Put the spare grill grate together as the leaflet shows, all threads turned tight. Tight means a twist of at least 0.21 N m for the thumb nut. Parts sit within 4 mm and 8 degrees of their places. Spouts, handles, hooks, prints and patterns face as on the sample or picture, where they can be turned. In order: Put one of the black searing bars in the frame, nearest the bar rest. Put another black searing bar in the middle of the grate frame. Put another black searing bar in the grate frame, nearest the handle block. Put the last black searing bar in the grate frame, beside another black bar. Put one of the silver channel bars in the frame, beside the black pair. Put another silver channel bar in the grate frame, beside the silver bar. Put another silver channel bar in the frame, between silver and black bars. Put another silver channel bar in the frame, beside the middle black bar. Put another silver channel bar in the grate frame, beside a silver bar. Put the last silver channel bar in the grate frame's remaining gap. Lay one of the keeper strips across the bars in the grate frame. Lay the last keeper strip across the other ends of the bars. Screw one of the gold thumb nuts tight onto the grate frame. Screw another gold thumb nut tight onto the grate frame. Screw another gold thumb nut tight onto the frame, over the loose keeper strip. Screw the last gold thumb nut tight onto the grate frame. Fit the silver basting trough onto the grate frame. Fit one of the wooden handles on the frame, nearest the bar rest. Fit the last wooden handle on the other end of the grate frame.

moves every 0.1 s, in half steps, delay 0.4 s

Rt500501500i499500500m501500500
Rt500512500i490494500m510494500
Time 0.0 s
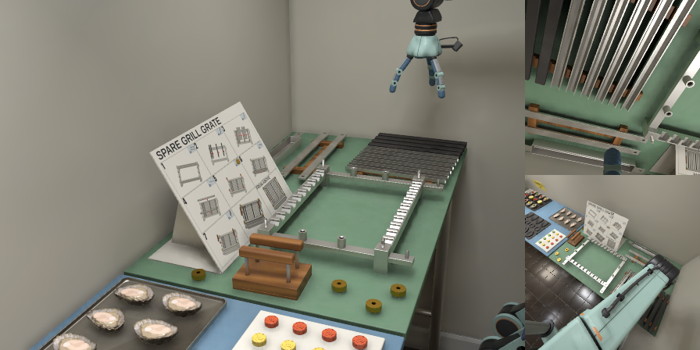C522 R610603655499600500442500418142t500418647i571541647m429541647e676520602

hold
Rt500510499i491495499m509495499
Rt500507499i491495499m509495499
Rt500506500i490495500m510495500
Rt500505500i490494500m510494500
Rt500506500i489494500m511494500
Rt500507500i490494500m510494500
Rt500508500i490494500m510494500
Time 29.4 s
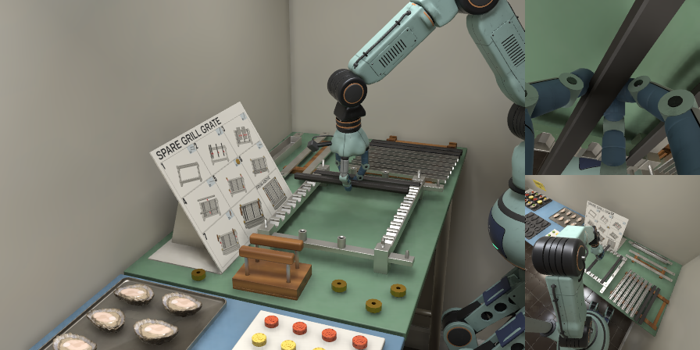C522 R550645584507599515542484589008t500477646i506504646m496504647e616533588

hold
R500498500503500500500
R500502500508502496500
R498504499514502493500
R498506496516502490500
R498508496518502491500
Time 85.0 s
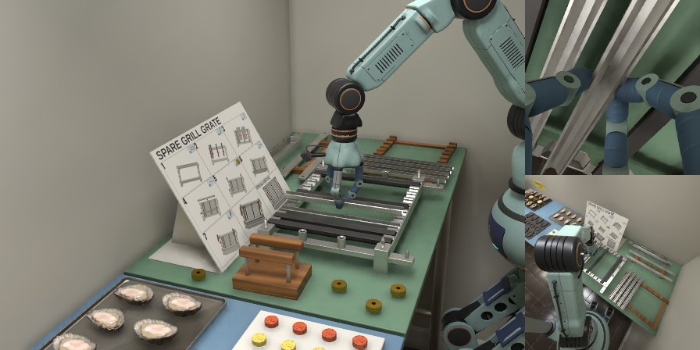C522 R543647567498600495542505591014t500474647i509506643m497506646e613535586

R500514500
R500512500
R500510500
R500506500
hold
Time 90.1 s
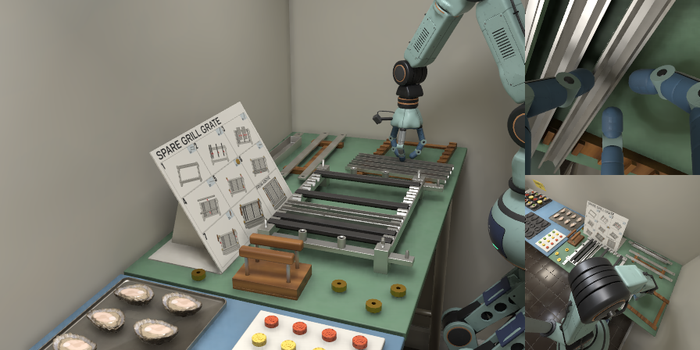C522 R602656662497600496547505588030t500476645i520511645m481511645e633528618

R504502508t500499500i501500500
hold
Rt500501499
Rt500502499
Rt500502499
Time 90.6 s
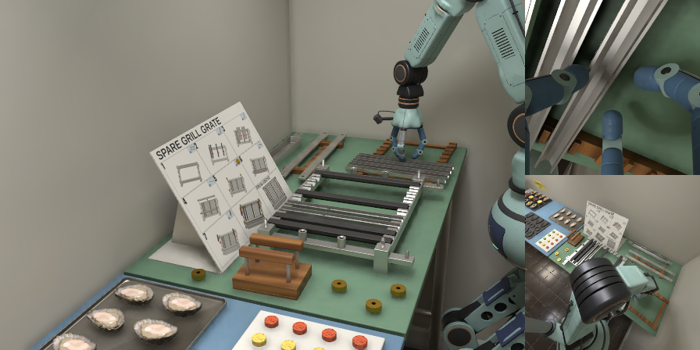C522 R602656664497600495547505588041t500470647i524514647m476514646e633528619

R500500500t500502500
Rt500502500
Rt500502500
hold
hold
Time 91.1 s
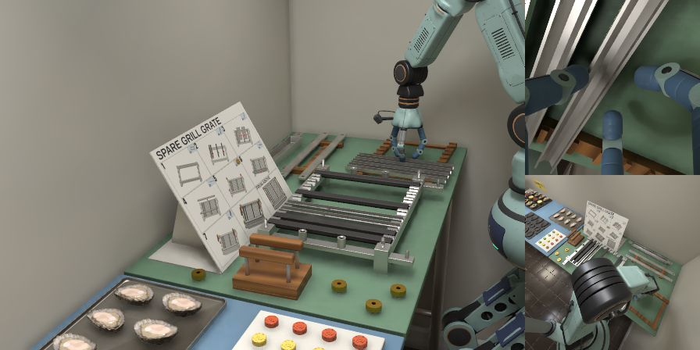C522 R602657664497600495547505588040t500471646i524514647m476514646e633528619

R498500499
R498500496
R497502495
R497502495t500499500
R498504496
R501506498
R502510501
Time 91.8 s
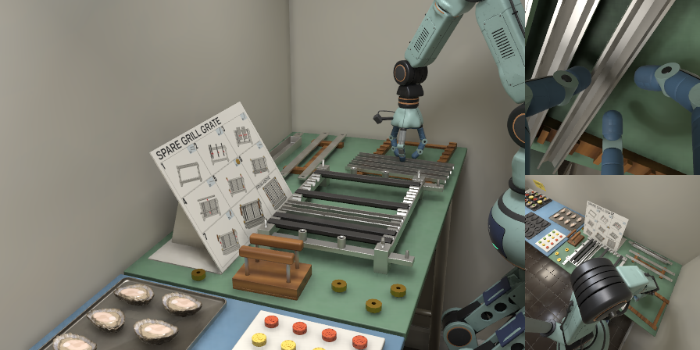C522 R602656663497600496547505588039t500473646i524514647m476514646e633528618

R500512500
hold
R500502500
hold
hold
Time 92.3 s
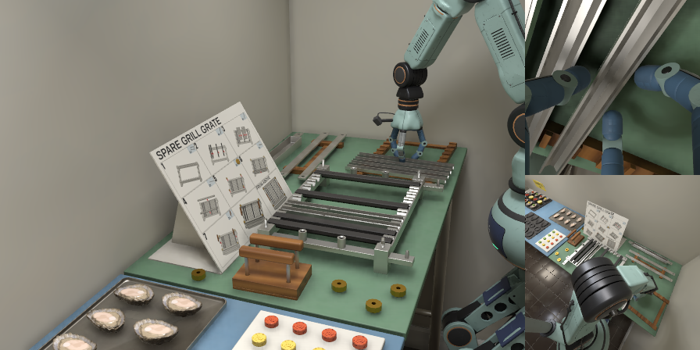C522 R602658663497600495547505588040t500472646i524514647m476514646e632529619

Rt500504500i496497500m504498500
hold
Rt500504500i495498500m504498500
Rt500499500i495498500m504497500
Ri495497500m504497500
Ri495497500m504497500
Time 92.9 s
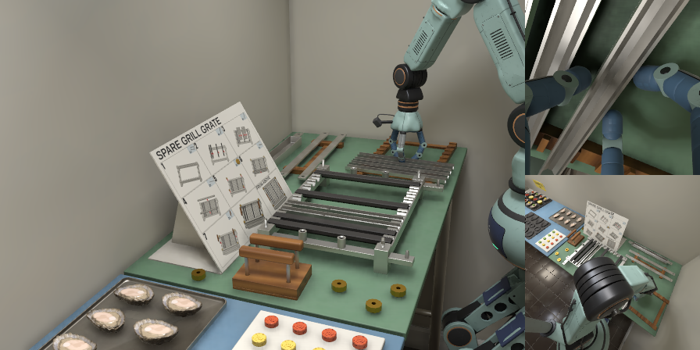C522 R602659663497600496547505588034t500475646i522512647m478513647e632529619

Ri495497500m505497500
Ri500499500m505497500
Rm505497499
Rm505496499
Rm505496499
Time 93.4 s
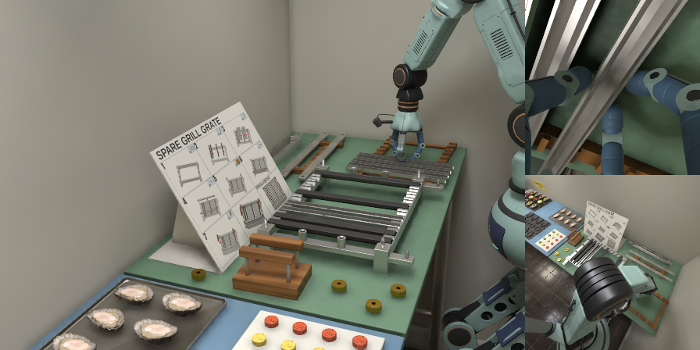C522 R602659663497600496547505588027t500473647i516510647m483510647e632529619

Rm505496500
Rm505496500
Rt500501500m506496499
Rm507495499
Rt500504499i494497498m506495496
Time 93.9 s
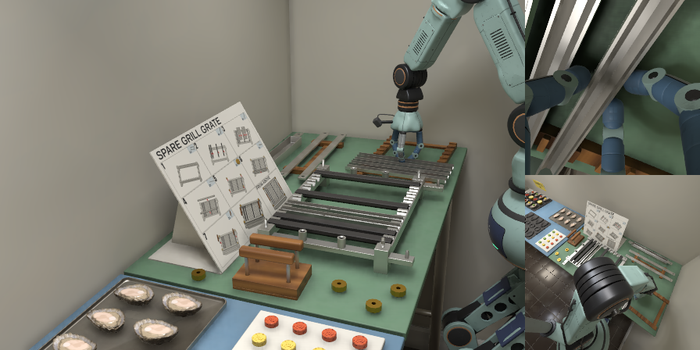C522 R602659663497600496547505588024t500472647i516509647m489508648e632529619

Rt500510496i488494494m511492492
R500498500t500515495i484491491m515489488
R500488500t500515494m514489489
R500476500i490493494m512488491
R500464500
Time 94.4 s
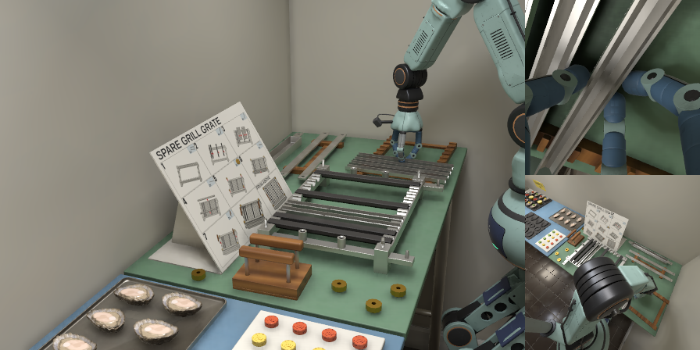C522 R602659663497600496547505588017t500472647i511507645m495506646e632529619

R498452499
R494436492
R486426479
R468444451
R453470425498498499500
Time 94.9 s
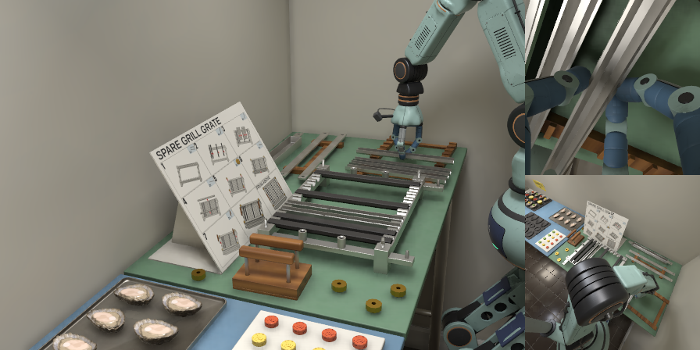C522 R602652663497600496547505588013t500473647i509506644m497506646e635526615

R443488412
R440496409500498500500
R440500409
R441500408499498502500m510487491
R441500408
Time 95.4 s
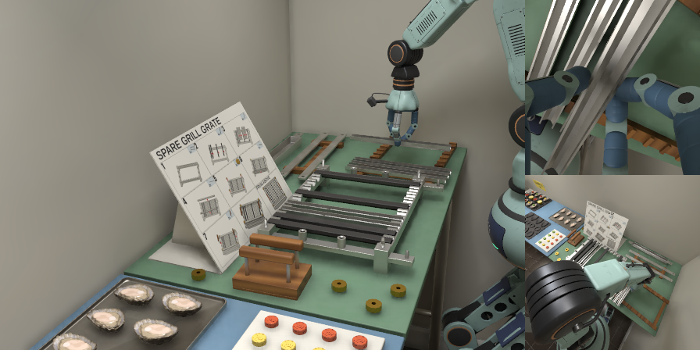C522 R592640647498600496546505589013t500473647i509506644m497506646e641522603

R441500408499498502500
R441500408
R441500408497498500500
R440500409
R441500411499498502500
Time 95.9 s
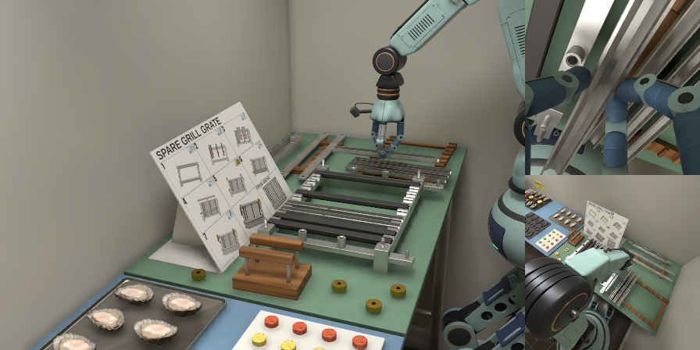C522 R577640623498600496545504589013t500473647i509506644m497506646e640522599

R440500409
R440500409499498502500
R441502411
R446506414497498500500
R456514430
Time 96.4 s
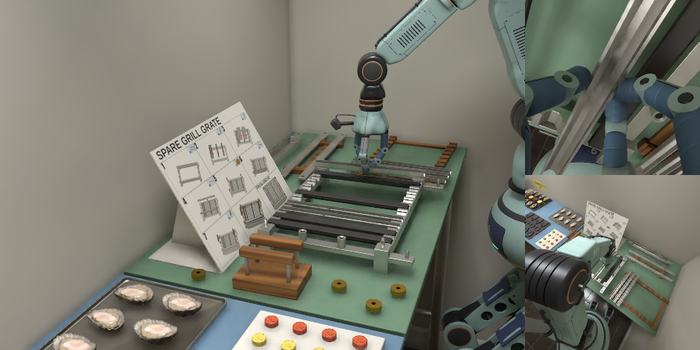C522 R561639598498600496543504590013t500473647i509506644m497506646e631525595

R465524445
R478530467499500502500
R489528486
R497516497t500515494m509487491
hold
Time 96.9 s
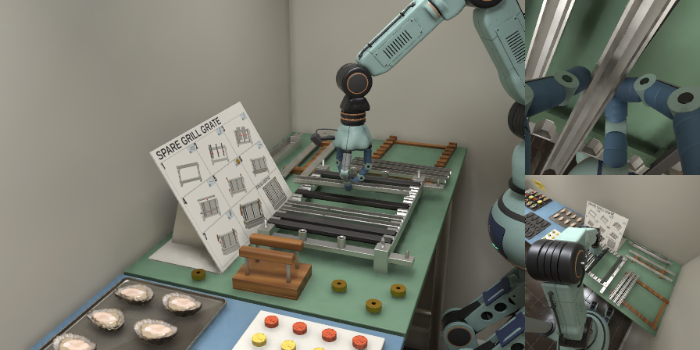C522 R548643577499600496542504591013t500473647i509506644m497506646e619531590

hold
hold
R501504498497502500500
R503510500496504502500
R503514500496504502500
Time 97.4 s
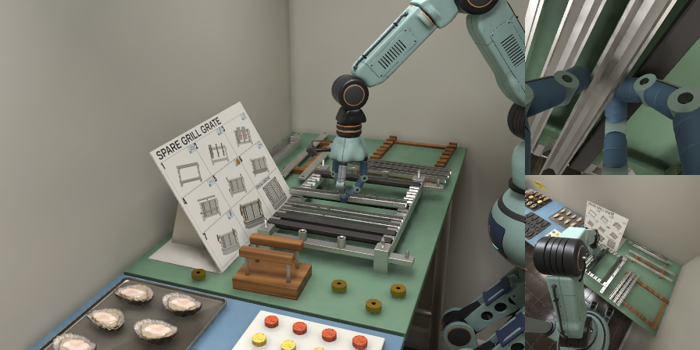C522 R547647575498600495542505591013t500473647i508506644m496506645e616532589

R501512498496504502500
R500512500497502500500
R502512501m509486492
R500512500
R500510500
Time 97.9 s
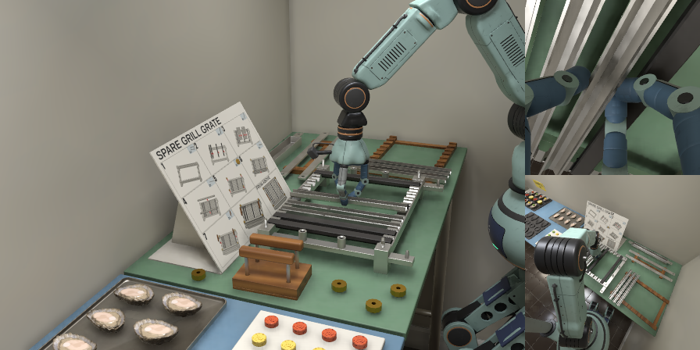C522 R547649575497600492545508589013t500473647i508506644m496506645e616533589

hold
hold
R500498500
hold
hold
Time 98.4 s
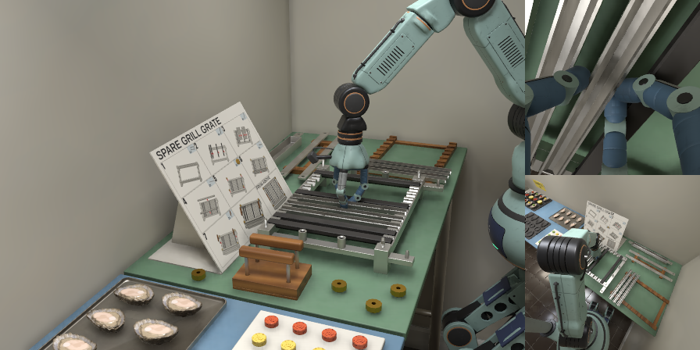C522 R547652575497600492545509589013t500473647i508505644m496505646e614534589

hold
R500502500t500513495i492495495m508489493
R502504501t500506498i497498498m503495497
R502498501t500499500i501500500m499500500
R501490498t500497500i503502500m498501500
R500484500t500495500i504503500m496502500
R502478501t500489500i515509502m480510500
R508468512t500493500i515508503m476511500
R518460528t500500499i512506502m483508501
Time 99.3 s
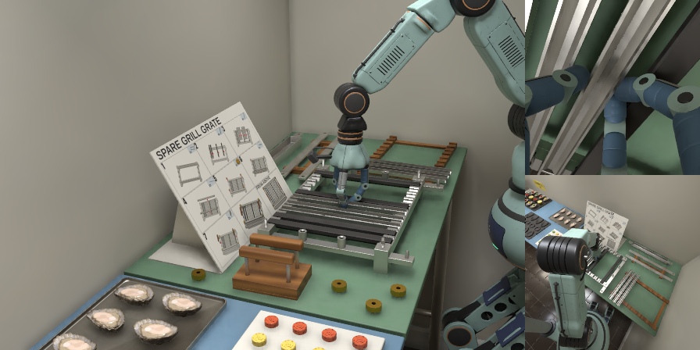C522 R547651575497600492545508589017t500471647i510506644m495506646e615533589

R535470555t500506500m493503501
R550484577501500498500t500506500m499500500
R557496588
R559500589i501501500
R559500589503502500500
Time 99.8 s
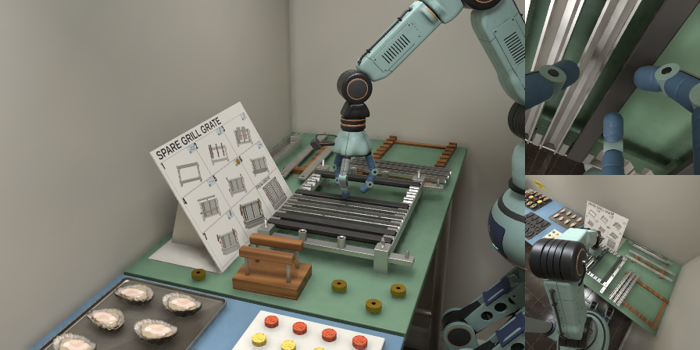C522 R551643581496600492544509589047t500465646i525515646m473516647e622529592

R559500589
R560500591
R559500589
R557500591
R557500588
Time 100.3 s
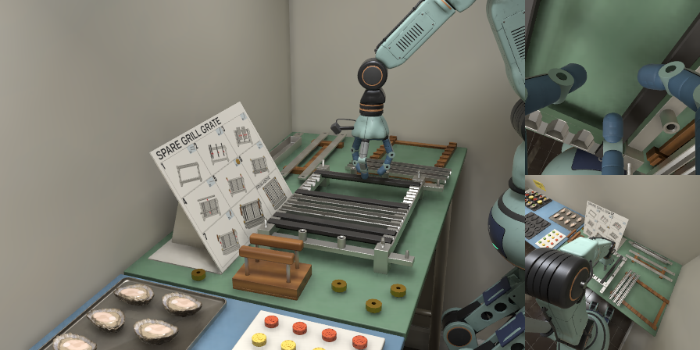C522 R567643606497600493545508589046t500469647i527516646m474516646e634524598

R557500588504500498500
R559500589504502498500
R559500592
R556504587
R549512576
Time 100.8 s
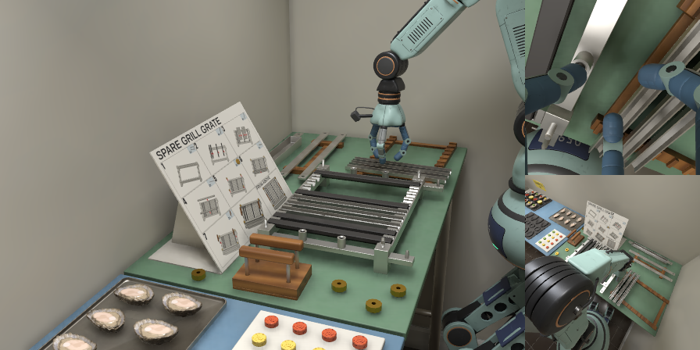C522 R583643630497600493545507589046t500469647i527516646m474516646e640522601

R536520560
R522526539
R512528520
R503518505
R500506500503500500500
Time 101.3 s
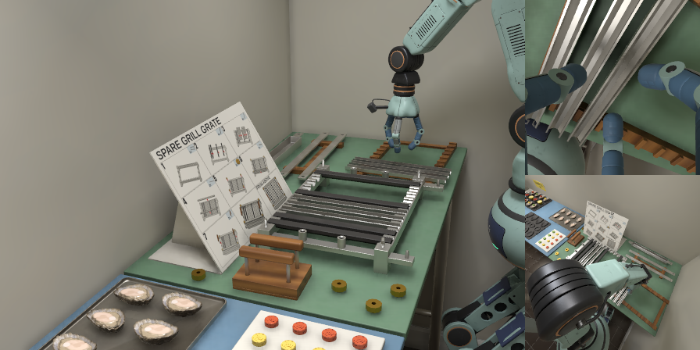C522 R597645652497600494546507589046t500469647i527516646m474516646e639523607

hold
hold
R497514500
R496528499t500505499i495497499m505497499
R496530499t500503500i498498500m502498500
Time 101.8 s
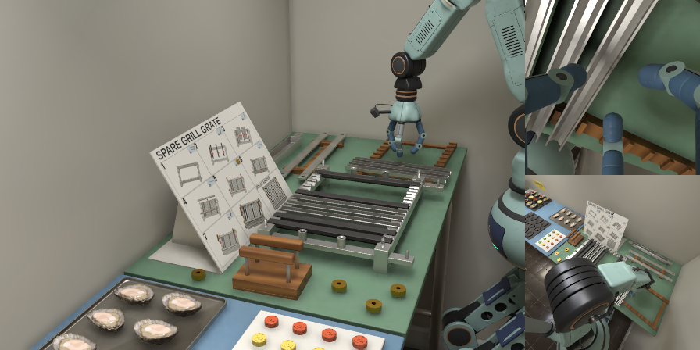C522 R598649654497600495546505589046t500469647i527516646m474516646e637524610

R497526497t500506498i493496498m506496498
R498520499t500499500i501500500m499500500
R500512500t500499501i501501501m499501501
R502506501t500498501
R502502501
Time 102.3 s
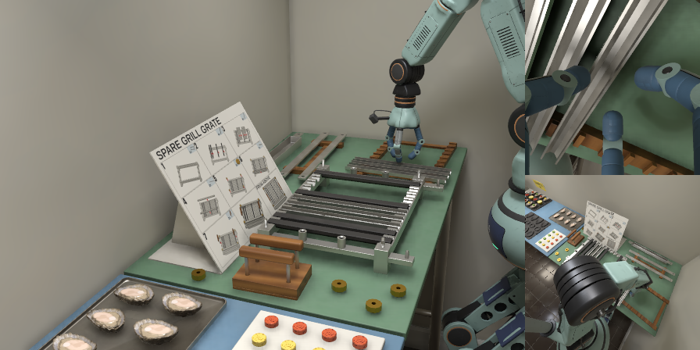C522 R597655654497600495546505589038t500473646i523513646m477513646e634526613

R502500504
R502500507
R504500508
R504500508
R503500505
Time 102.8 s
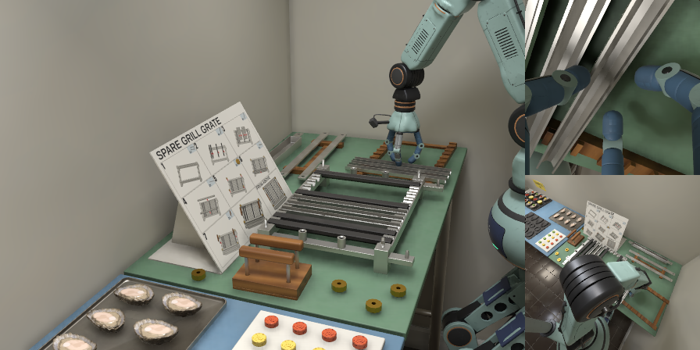C522 R597656655497600496546505589040t500472647i524514647m476514647e633527614

Rt500501500
hold
hold
R498502499t500501500
R497502495t500501500
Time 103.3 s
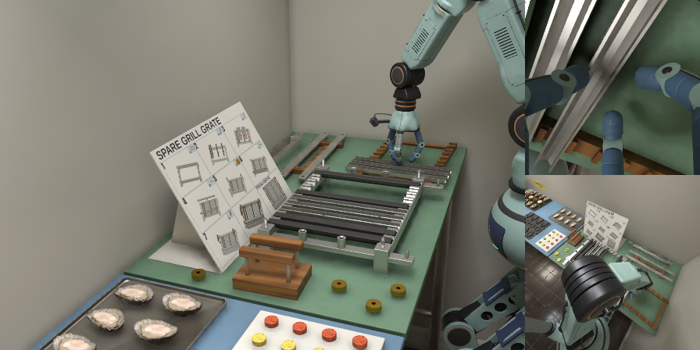C522 R598656656497600495546505589041t500471647i524514647m476514647e633527615

R498500493t500501500
R497500495
R498502496
R500504497t500499500
R500506500
R500508500
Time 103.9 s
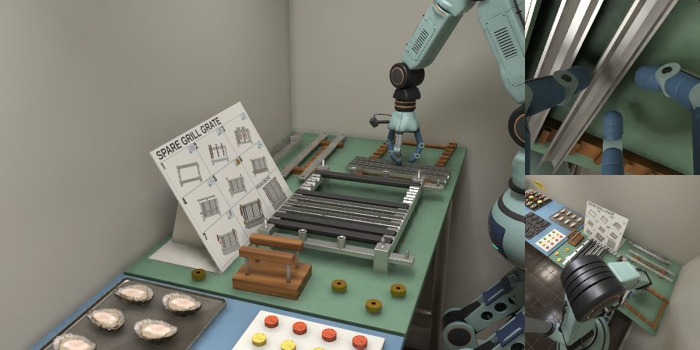C522 R598656655497600496546505589040t500473647i524514647m476514647e633527614

R500510500
R500510500
hold
hold
hold
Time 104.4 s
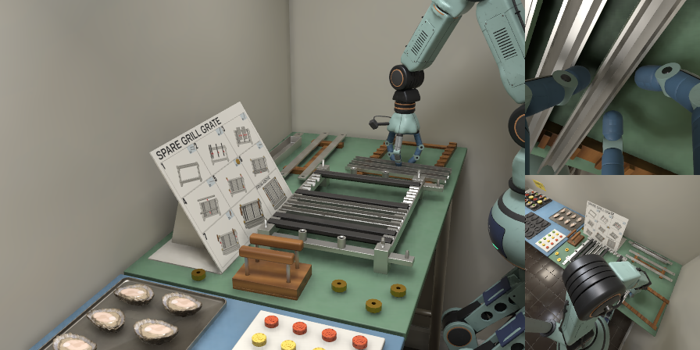C522 R598658655497600495546505589040t500472646i524514647m476514647e632527615

R500500500500502500500t500505500i496497500m504497500
hold
Rt500505500i495497500m505497500
Rt500499500i495497500m505497500
Ri495497500m505497500
Ri500500499m505497500
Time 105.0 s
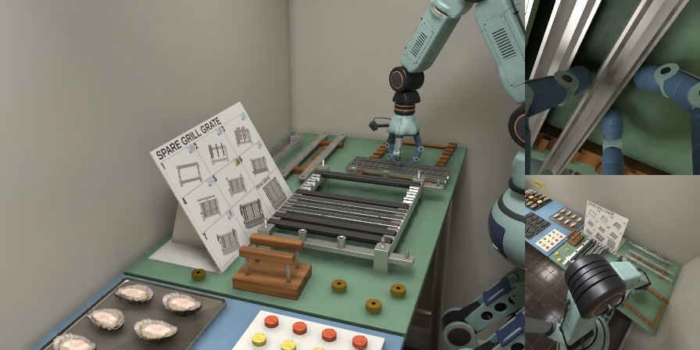C522 R597659655497600495547505588034t500475647i522512647m478513647e631528616

Rm505496500
Ri502501500m506496500
Rm506496499
Rm507495499
Rm507495499
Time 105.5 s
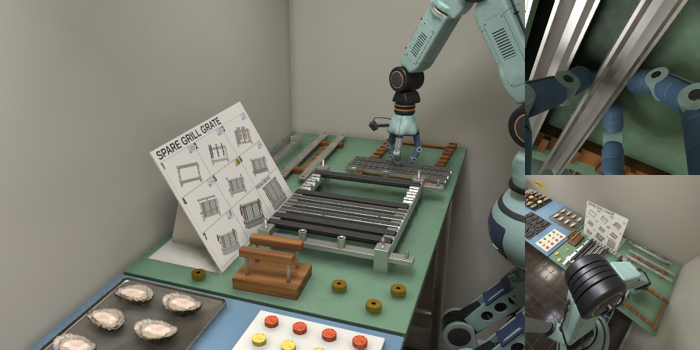C522 R598659655497600495547505588028t500474647i518511646m484510648e631528616

Rm507495499
Rm507494499
Rt500505498i495497498m506495496
Rt500510496i489493495m511491491
Rt500515494i484491492m516488487
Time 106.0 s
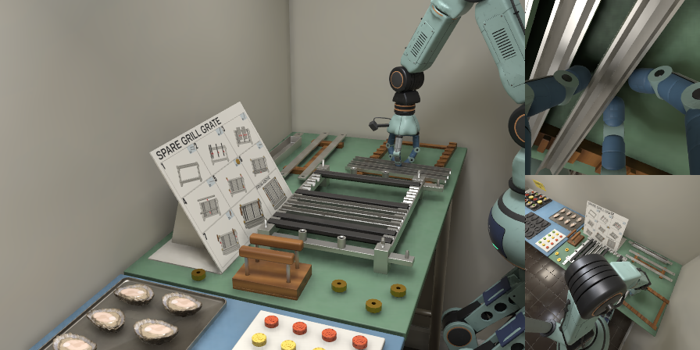C522 R598659655497600495547505588026t500472647i520512647m491507648e631528616

Rt500515494i487493493
R500498500t500515494i493495496
R500488500i493495496m510488491
R500476500
R500464500
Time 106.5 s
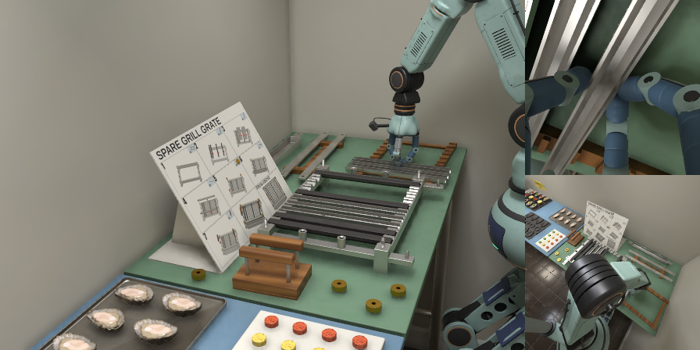C522 R597659655497600495547505588014t500474646i510506643m498506645e631528616

R500454500
R497440495
R488430483
R469442456498498499500
R452466432498496499500
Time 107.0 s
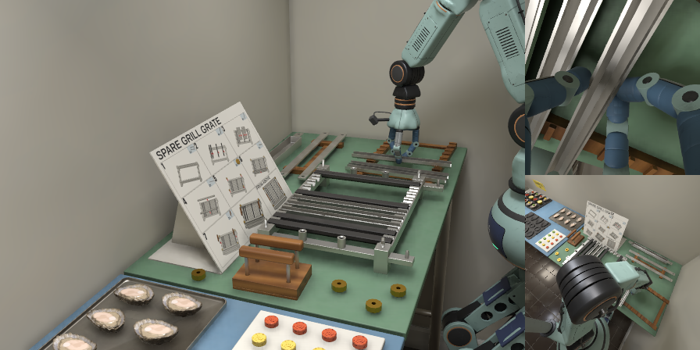C522 R598652655497600496547505588014t500474646i510506643m498507645e635525612

R441484418
R440494415500498500500m509487492
R439498414
R439500414499498502500
R439500414499498502500
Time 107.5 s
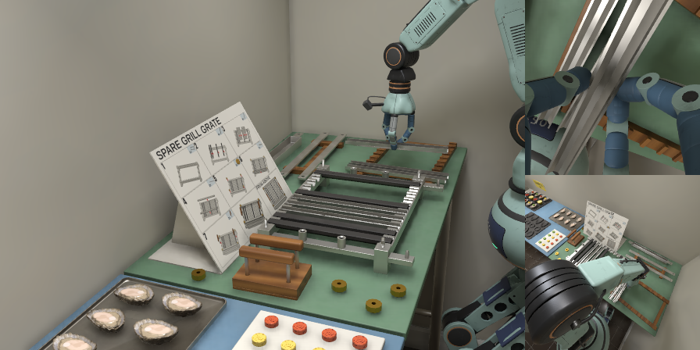C522 R588640641498600496545505589014t500474646i510506643m498507645e641522602

R440500415499498502500
R439500414499496502500
R439502414
R442502416497498500500
R445504422497498500500
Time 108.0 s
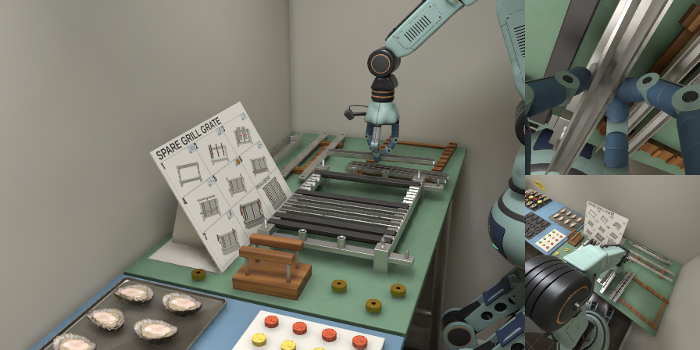C522 R572640618498600496544504590014t500474646i510506643m498507645e637523599

R454516434499498502500t500515494m508486492
R463526447
R477528468
R489528486
R497516497
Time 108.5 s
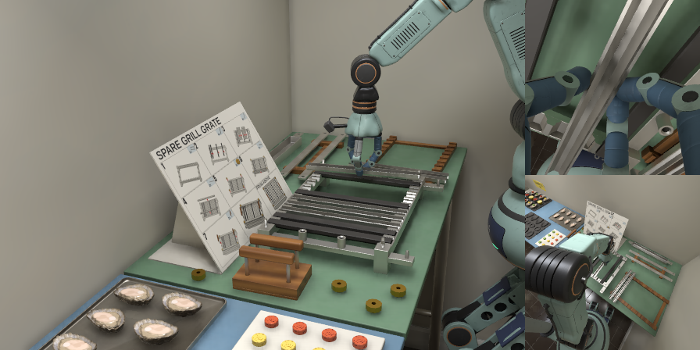C522 R557641596498600496542504591014t500474646i510506643m498506645e627526595

hold
hold
hold
R501504498497504500500
R501510498494508501500
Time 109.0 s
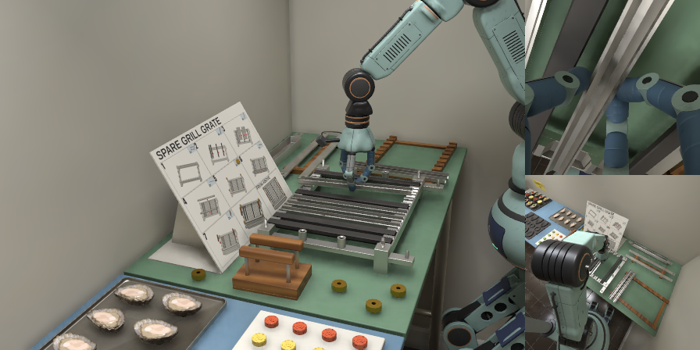C522 R554647591498600496542505591014t500474646i510506643m498506645e622529594

R503514500493508502500m507486493
R503514500493508502500
R503514500
R500514500
R500514500
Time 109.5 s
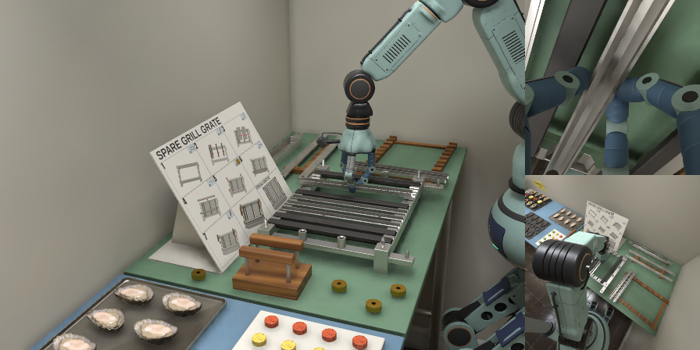C522 R554649591497600492545508589014t500474646i510506643m497506645e621529595

R500512500
hold
hold
hold
hold
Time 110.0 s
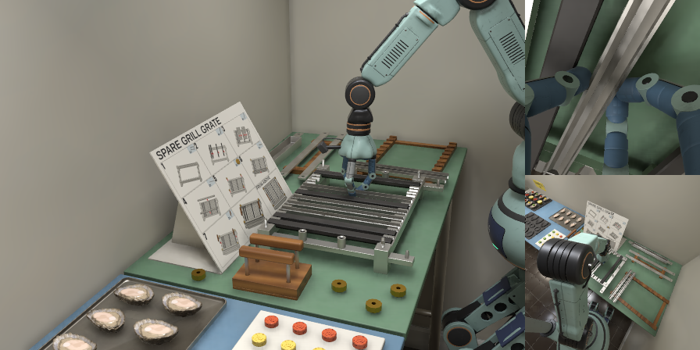C522 R554653591496599491547510588014t500474646i509506643m497506645e619531595

hold
R500502500t500509497i496497498m505493496
R500500500t500501500i499500500m500499500
R500494500t500498500i502501500m498501500
R500490500t500496500i503502500m496502500
R500484500t500491500i510505501m487505500
R502478501t500489500i513506503m475510500
R506468508t500490500i512506503m480507501
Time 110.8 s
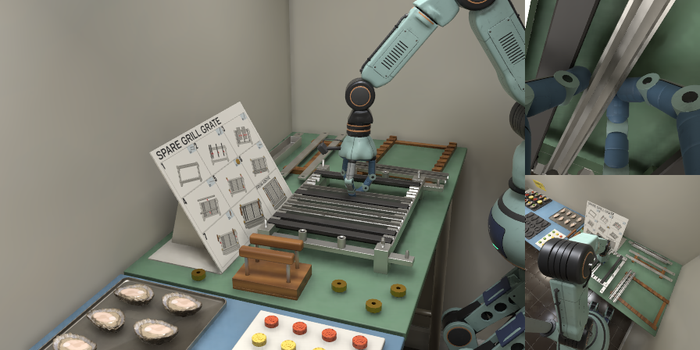C522 R554652591496599491547510588017t500472647i510507643m496508646e619530595

R515462520t500496500i508504502m489504501
R534470546t500504500
R551484570501500498500t500509500m499500500
R559494582
R561498586504498498500
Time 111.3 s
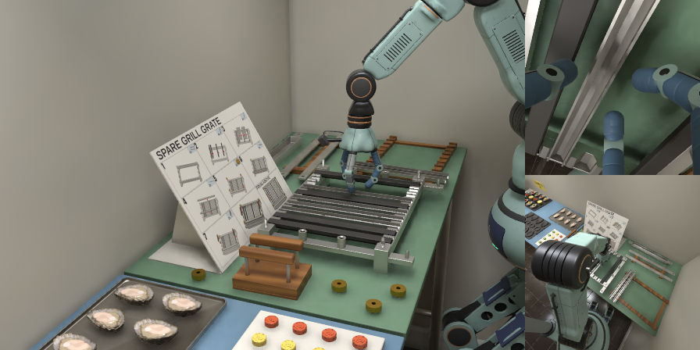C522 R556645593496599491547510588050t500460647i524514646m474516646e625528596

R562500585i501500500
R559500582
R560500585504500498500
R561500583
R561500583504500498500
